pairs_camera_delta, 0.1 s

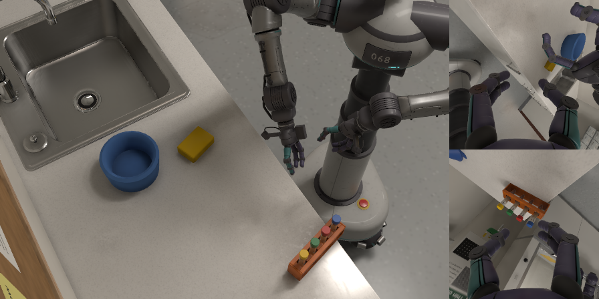R 166 41 1384, 23 94 25, 44 -33 83, 35, tips 0 -24 96, 8 22 97, -8 22 97. L 247 -16 1402, -59 40 70, -80 -40 -45, 35, tips 0 24 96, 8 -23 97, -8 -23 97. Camera 1387, -1 -51 -86

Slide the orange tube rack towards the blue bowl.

R: position x=+6 y=+23 z=+5 rotation rx=-6.3 ry=-6.6 rz=-2.4 grip=+1 index index_x=+0 index_y=+0 index_z=+0 middle middle_x=+0 middle_y=+0 middle_z=+0 | L: position x=+0 y=+0 z=+0 grip=-1 thumb thumb_x=+0 thumb_y=+1 thumb_z=+0 index index_x=+0 index_y=+0 index_z=+0 middle middle_x=+0 middle_y=+0 middle_z=+0
